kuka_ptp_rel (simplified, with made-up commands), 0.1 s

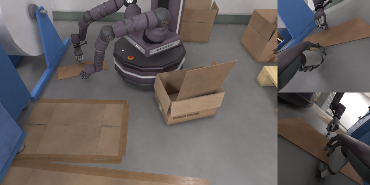R joints 29 97 -59 62 -89 -92 7, 467 -429 5, 6 27 -96, 20 94 28, 27, tips 15 11 122, 15 72 122, 6 35 80, -9 32 71, -22 32 63. L joints -12 97 0 78 -86 -22 23, 508 -171 3, -13 -12 -98, -22 97 -9, 0, tips 34 -89 105, 29 -118 140, 5 -31 67, -9 -29 61, -21 -30 57. Torso joints 7. Camera 822 1099 1081, -39 -59 -71, -84 55 0

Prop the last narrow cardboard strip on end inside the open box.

R: GRIP(27.3)
L: PTP_REL {A1 0.06, A2 0.52, A3 -0.14, A4 -0.62, A5 -0.28, A6 -0.13, A7 0.28}
